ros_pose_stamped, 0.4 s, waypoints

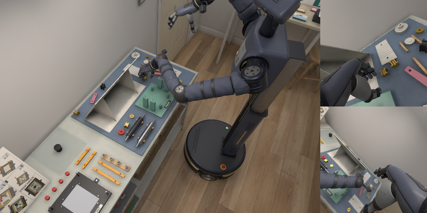R 440 23 520, 0 0 -100, 100 0 0, 96, tips 15 -12 123, 21 106 124, 4 106 125, -13 107 122, -28 104 102. L 629 -5 87, -4 1 -100, -99 11 4, 33, tips 15 -23 124, 21 -71 126, 4 -71 125, -12 -72 122, -28 -74 109. Base. Camera 325 973 1194, 12 -56 -82, -97 -25 4
right_pose: {position: {x: 0.4399, y: 0.0232, z: 0.5196}, orientation: {x: 0.707, y: 0.707, z: 0.000, w: 0.000}}
right_gripper: {position: 0.0960}
right_thumb: {thumb_x: 0.0149, thumb_y: -0.0120, thumb_z: 0.1231}
right_index: {index_x: 0.0211, index_y: 0.1056, index_z: 0.1242}
right_middle: {middle_x: 0.0039, middle_y: 0.1063, middle_z: 0.1253}
right_ring: {ring_x: -0.0125, ring_y: 0.1067, ring_z: 0.1216}
right_little: {little_x: -0.0282, little_y: 0.1044, little_z: 0.1022}
left_pose: {position: {x: 0.6285, y: -0.0048, z: 0.0871}, orientation: {x: 0.665, y: -0.746, z: -0.015, w: 0.013}}
left_gripper: {position: 0.0335}
left_thumb: {thumb_x: 0.0153, thumb_y: -0.0227, thumb_z: 0.1245}
left_index: {index_x: 0.0210, index_y: -0.0712, index_z: 0.1256}
left_middle: {middle_x: 0.0041, middle_y: -0.0713, middle_z: 0.1251}
left_ring: {ring_x: -0.0124, ring_y: -0.0718, ring_z: 0.1217}
left_little: {little_x: -0.0276, little_y: -0.0741, little_z: 0.1094}
base: {forward: 0.0000, left: 0.0000, turn_left: 0.000}

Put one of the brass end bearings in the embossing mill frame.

right_pose: {position: {x: 0.4400, y: 0.0231, z: 0.5198}, orientation: {x: 0.707, y: 0.707, z: 0.000, w: 0.000}}
left_pose: {position: {x: 0.6644, y: -0.0299, z: 0.0617}, orientation: {x: 0.615, y: -0.789, z: -0.001, w: 0.000}}
left_gripper: {position: 0.0332}
left_thumb: {thumb_x: 0.0153, thumb_y: -0.0228, thumb_z: 0.1244}
left_index: {index_x: 0.0209, index_y: -0.0710, index_z: 0.1256}
left_little: {little_x: -0.0275, little_y: -0.0742, little_z: 0.1095}
